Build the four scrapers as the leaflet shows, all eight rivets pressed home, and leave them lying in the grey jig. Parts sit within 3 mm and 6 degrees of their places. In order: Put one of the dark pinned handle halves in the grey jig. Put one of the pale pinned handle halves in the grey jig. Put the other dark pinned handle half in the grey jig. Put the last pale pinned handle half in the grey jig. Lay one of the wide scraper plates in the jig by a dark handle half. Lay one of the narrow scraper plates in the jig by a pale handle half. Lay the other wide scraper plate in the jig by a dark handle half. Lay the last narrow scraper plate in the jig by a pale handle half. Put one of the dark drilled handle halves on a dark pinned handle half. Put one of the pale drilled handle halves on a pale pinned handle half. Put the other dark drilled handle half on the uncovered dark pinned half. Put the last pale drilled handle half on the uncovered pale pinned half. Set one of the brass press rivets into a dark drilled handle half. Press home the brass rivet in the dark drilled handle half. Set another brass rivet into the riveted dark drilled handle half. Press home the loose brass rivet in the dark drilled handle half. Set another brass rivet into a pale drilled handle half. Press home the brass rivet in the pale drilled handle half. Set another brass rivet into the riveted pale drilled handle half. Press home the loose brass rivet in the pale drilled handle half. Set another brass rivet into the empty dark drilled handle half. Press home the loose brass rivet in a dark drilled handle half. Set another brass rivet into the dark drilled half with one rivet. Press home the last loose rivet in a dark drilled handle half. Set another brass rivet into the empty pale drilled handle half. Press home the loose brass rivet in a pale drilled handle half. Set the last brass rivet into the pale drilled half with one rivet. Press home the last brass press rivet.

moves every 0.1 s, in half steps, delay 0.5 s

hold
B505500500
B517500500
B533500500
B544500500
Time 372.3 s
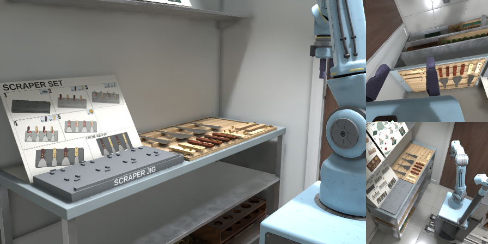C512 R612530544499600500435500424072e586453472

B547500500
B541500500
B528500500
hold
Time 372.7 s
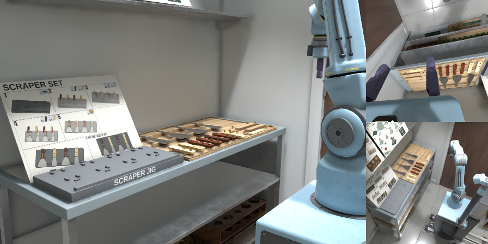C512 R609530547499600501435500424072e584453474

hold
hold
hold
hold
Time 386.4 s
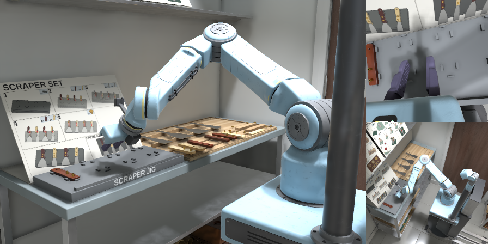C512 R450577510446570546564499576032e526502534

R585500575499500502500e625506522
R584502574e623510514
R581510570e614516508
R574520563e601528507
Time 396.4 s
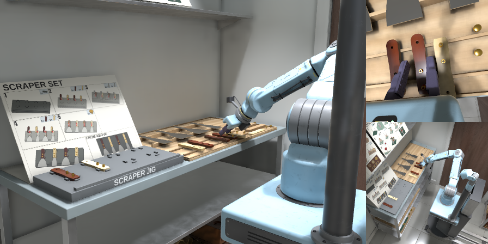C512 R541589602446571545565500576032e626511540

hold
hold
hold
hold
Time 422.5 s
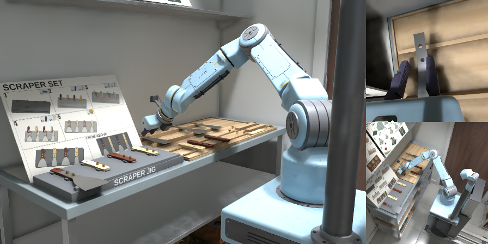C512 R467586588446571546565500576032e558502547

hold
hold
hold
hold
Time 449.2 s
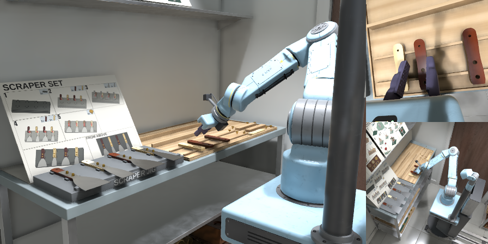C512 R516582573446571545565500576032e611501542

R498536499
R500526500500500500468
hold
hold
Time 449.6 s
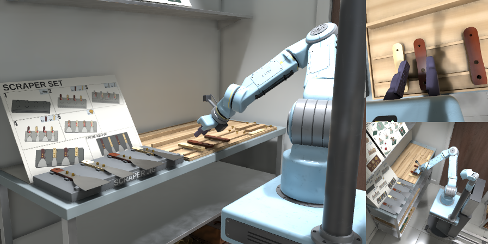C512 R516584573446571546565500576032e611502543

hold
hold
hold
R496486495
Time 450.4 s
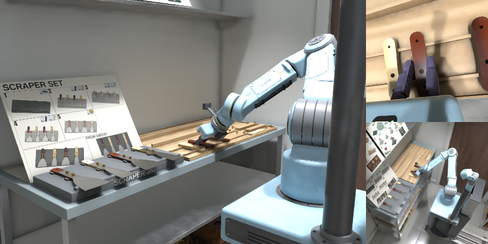C512 R516590573446571546565500576023e611510547

R421480429e418482511
R417496424e405494517
R417500421e397496512
R415500420e389496505
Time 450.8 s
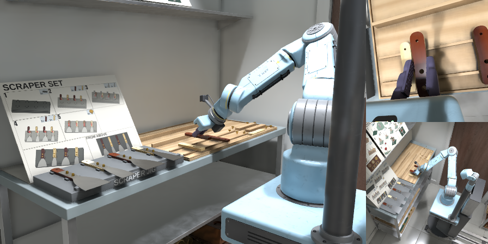C512 R511581568446571546565500576023e608501544

R416500423e385496496
R416500423e385496489
R417500424501500498500e385498482
R418500423e386498476
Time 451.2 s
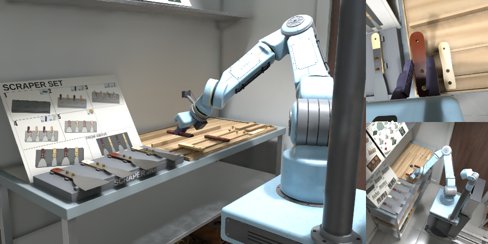C512 R494577553446571546565500576023e590495545

R418500423e388500465
R418500423e394504462
R417500421e398508457
R416500423e402510453
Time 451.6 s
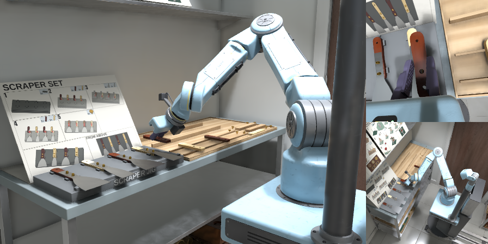C512 R476577536446571546565500576023e565494544

R417500424e407514449
R418500423e413516447
R418500423e416520442
R417502424e420526440
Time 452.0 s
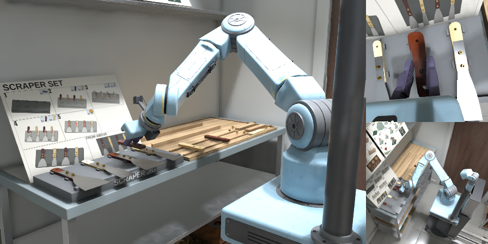C512 R458577519447571546565499576023e541495537

R422508427e425532443
R432514435e433534448
R448526450501500498500e446536458
R466524468e463530473
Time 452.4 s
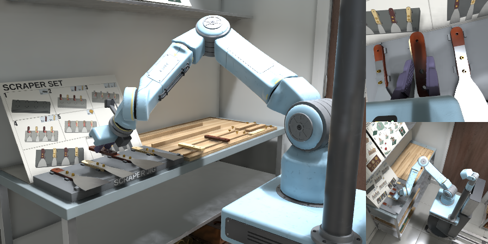C512 R439577502447571546565499576023e520497526

R485512486
hold
hold
hold
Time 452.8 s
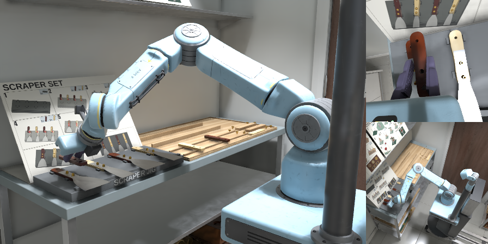C512 R423579487447571546565499576023e504504513

R500502500
R500506500
R500508500
R500506500
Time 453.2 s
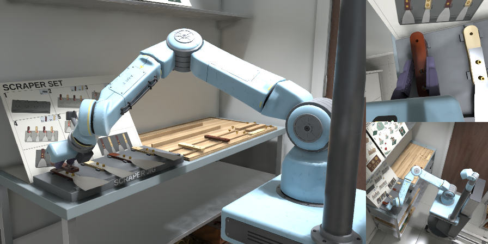C512 R420582484447571547565499576023e499508510

R500504500
R500504500
R500506500
R501506498
hold
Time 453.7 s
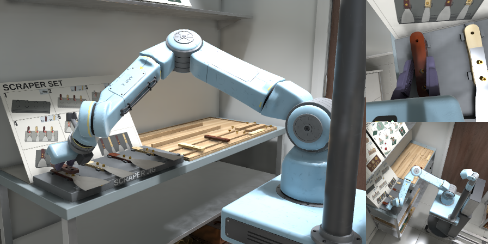C512 R420583484447571547565499576023e499508510

hold
hold
R500504500500502500500
R502506501500504500510
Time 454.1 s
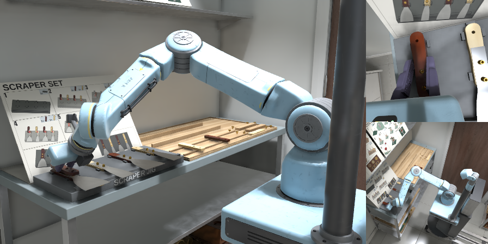C512 R420584484447571547565499576023e498509510

R502504501502502501508
hold
R500500500500500500500
R500496500
R506476506
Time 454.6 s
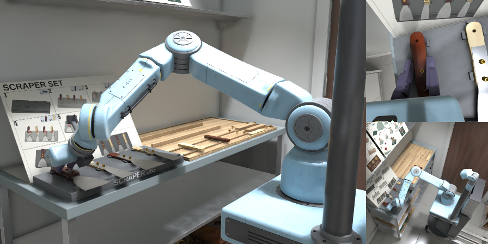C512 R420585484447571547565499576023e498509509

R516454517e528468515
R542456539e550462537
R567476564e566462554
R579490574499500502500e576464560
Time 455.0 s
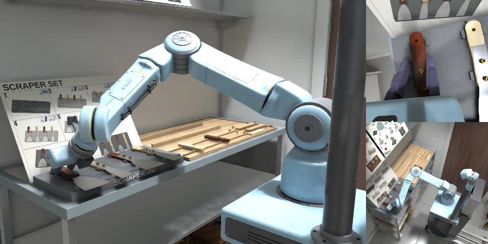C512 R420585484447570548566498575032e498509509

R583496576e580470560
R584500577e583476560
R584500577e587480557
R583500576500498500500e592484553
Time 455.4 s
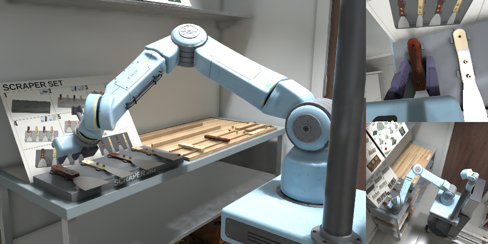C512 R425578488447570548566498575032e504503513

R583500576e595486548
R583500576e599492546
R583500576e603496542
R584500577e610498538
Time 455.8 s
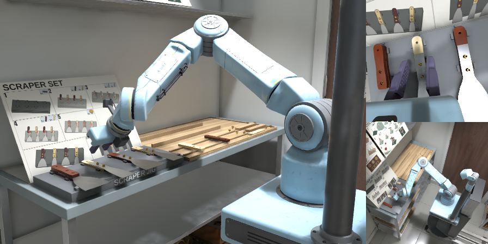C512 R443577505447570547566499575032e521497526

R583500576e611500530
R583500576e614502524
R583500576499500502500
R583500576
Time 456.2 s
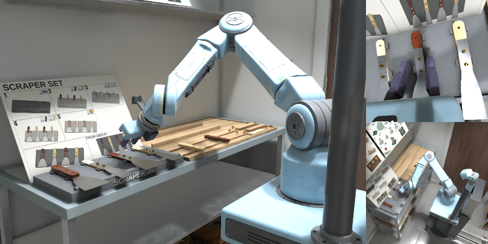C512 R461577521446570547565499576032e542494537

R583502576500498500500e614508501
R577510570e603516499
R570518566e589524500
R557526553
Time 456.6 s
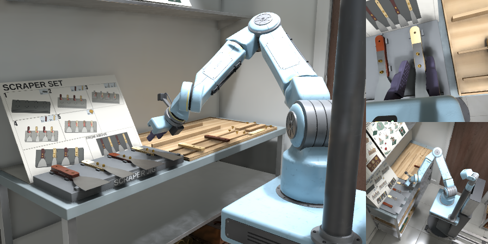C512 R480577538446570547565499576032e566494544

R543530540
R524522522
hold
hold
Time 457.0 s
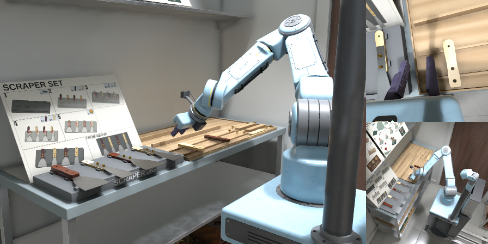C512 R498578554446570546564500577032e591496545

hold
R500516500
R498532499
R498536499
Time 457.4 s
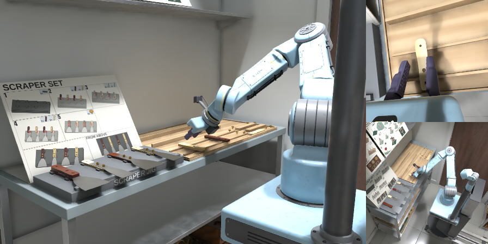C512 R507583563446570546564500577032e602502546

R499528497
R501516498
R500506500
hold
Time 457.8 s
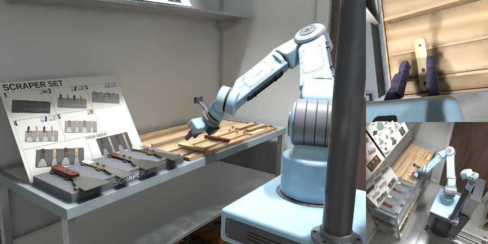C512 R507584563446570546564500576032e602503546

R500500500498500499468
hold
hold
hold
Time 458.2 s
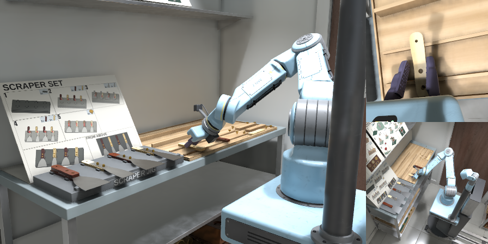C512 R507590563446570546564500576032e602509550

hold
hold
R498494499
R493470496
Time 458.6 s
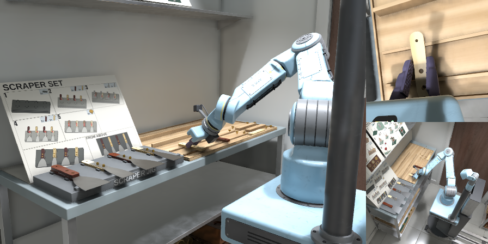C512 R507590563446571545564500576024e601509549

R482446487e486450477
R461440467e461444479
R438450448
R421470434
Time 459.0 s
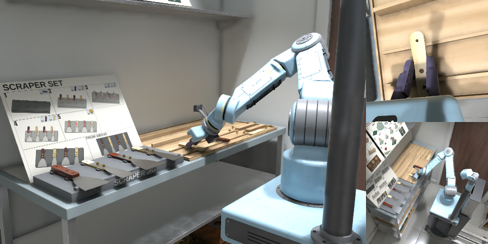C512 R507590563446571545564500576023e601509549

R415490428
R414498427e387498502
R412500426e385502496
R414502427e384498486
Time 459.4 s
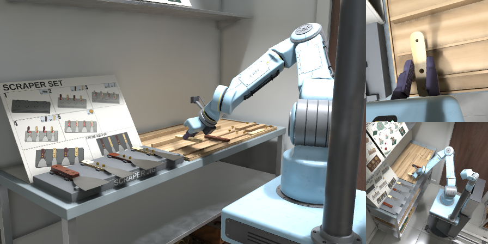C512 R503581559446571545564500576023e597500546

R413500427e386500480
R413500427e390504473
R413500427e392506465
R415500428e397508461
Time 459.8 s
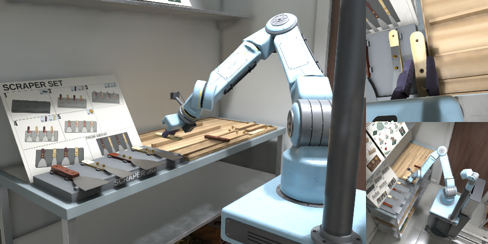C512 R485577544446571546565500576023e575495545

R415500428e400510456
R417504429e406516455
R420508431501500498500e411522453
R435518445e427528463
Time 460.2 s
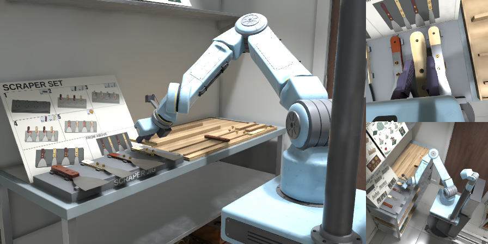C512 R466577528446571546565500576023e549495541

R454526460e445530476
R477518479
R492506493
R500500500
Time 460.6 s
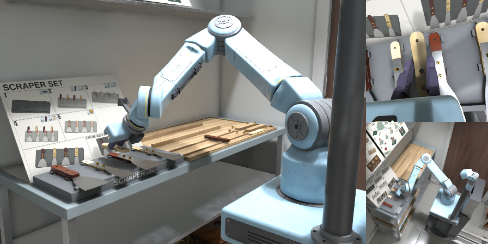C512 R447578512446571546565500576023e527497531

hold
hold
R502502501
R501506498
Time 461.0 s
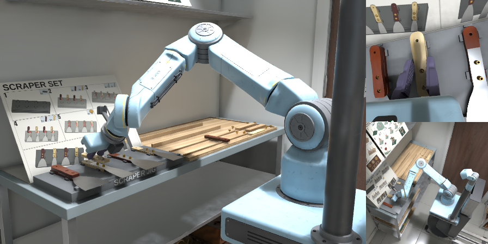C512 R436582503447571546565499576023e515503525

R501508498
R500506500
R500504500
R500504500
R500506500
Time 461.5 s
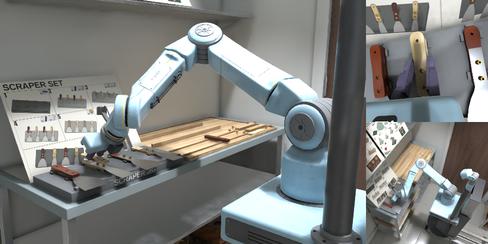C512 R436582503446571546565499576023e515503525

R500506500
R500504500
hold
hold
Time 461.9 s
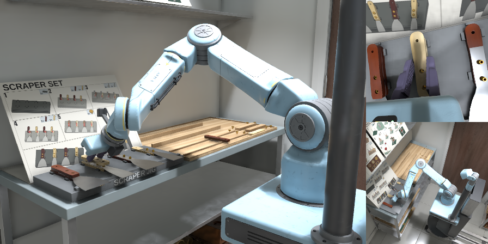C512 R436583503446571546565499576023e514504525

R500502500500502500500
R502504501500504500510
R502504501500502500508
hold
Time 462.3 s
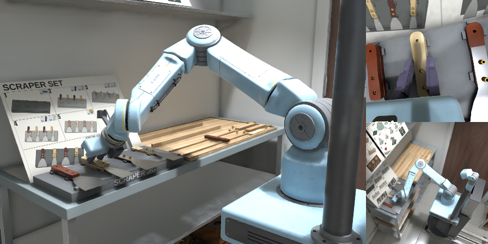C512 R436584503446571546565499576023e514504525

hold
R502496501
R506474506
R516454517e535466507
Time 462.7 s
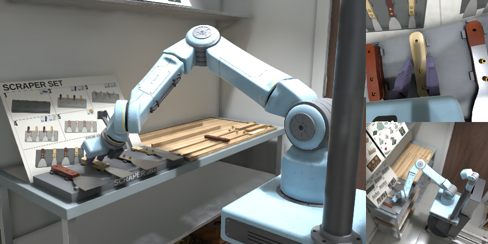C512 R436585503447571547566499575031e513504525

R543460540e559468526
R570480566e581474544
R582492577e592480549
R580498576499500502500e595488548
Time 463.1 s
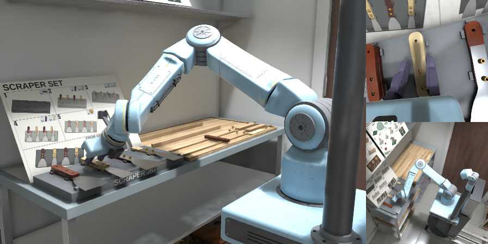C512 R437584503447571547566499575032e513504525

R580500576e599492546
R585500580e603494542
R583500579e607500536
R582500580e611500530
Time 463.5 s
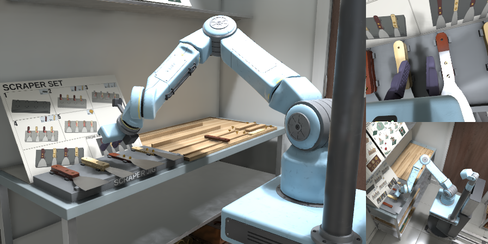C512 R448577513447571547566499575032e526497530

R582500580500498500500e613502522
R583500579e613502514
R584500577e610506508
R583500579e608506500
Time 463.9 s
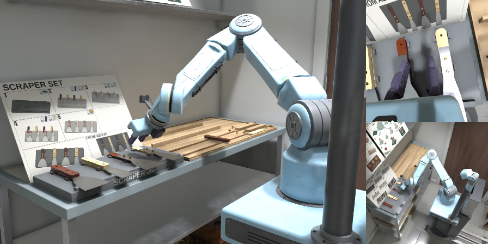C512 R466577530447571546566500575032e547495540

R583500579e605506493
R583500579
R583500579
R582500577
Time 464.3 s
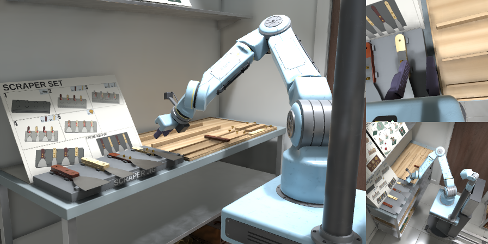C512 R484577547446571546565500576032e572495545

R582500577
R582502577
R579510574500498500500e551504482
R572518567e541512490
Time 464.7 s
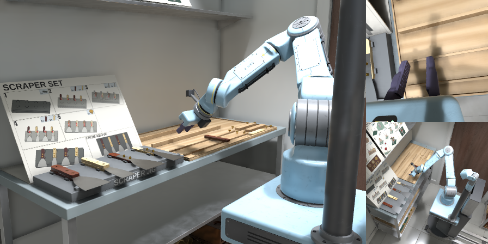C512 R503577565446571546565500576032e595496544

R560526555e529518499
R545530541e519520504
R523520523e510516506
Re503506502
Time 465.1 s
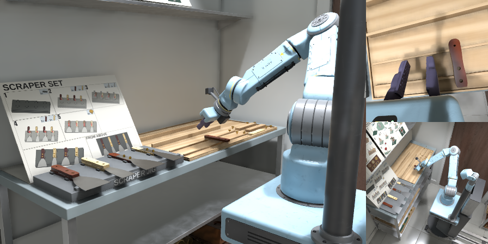C512 R521577582446571546565500576032e610495538

hold
hold
R499516497
R500532496
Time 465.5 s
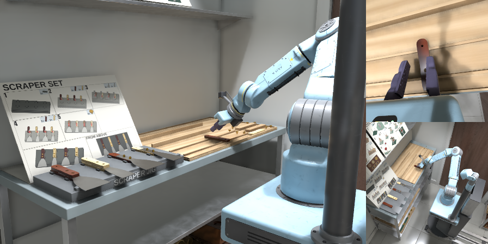C512 R532583593446571545564500577032e617498538

R501534498
R498526499
R498516499
hold
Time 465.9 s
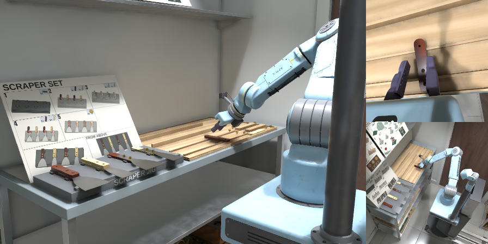C512 R532583593446571545564500577032e617499538

hold
R500500500500500500468
hold
hold
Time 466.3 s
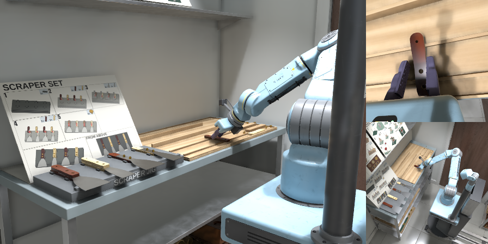C512 R532590592446571545564500577032e620507541

hold
hold
hold
R498496499
R496474495
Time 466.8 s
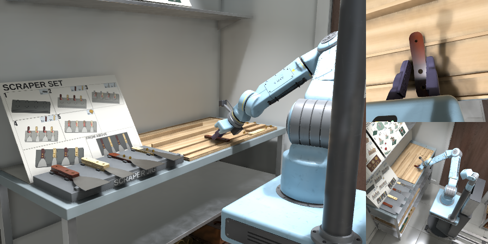C512 R532590592446571545564500577025e620508541

R487452487
R468442471
R448446455
R432466442
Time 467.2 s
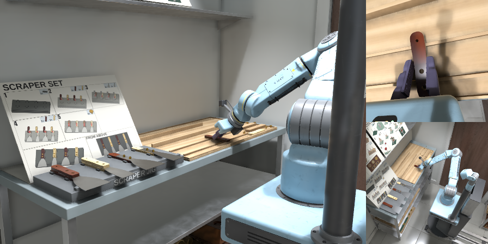C512 R532590592446571545564500577023e620508541

R424490433
R422500432
R422500432
R422500432
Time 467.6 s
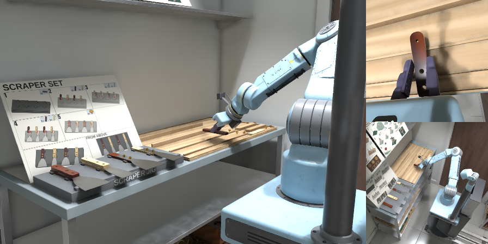C512 R529582589446571545564500577023e616499538

R420500431
R420500431e418504520
R423500430e414504515
R423500430e406500509
